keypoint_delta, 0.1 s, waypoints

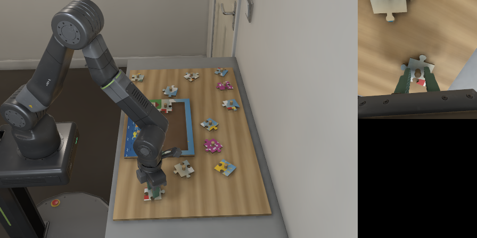R -90 942 690, 0 100 0, 50 0 -86, 27. Base. Camera 975, 0 67 74, 100 1 0

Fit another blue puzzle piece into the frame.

R500500500513500476486499522 B500501500
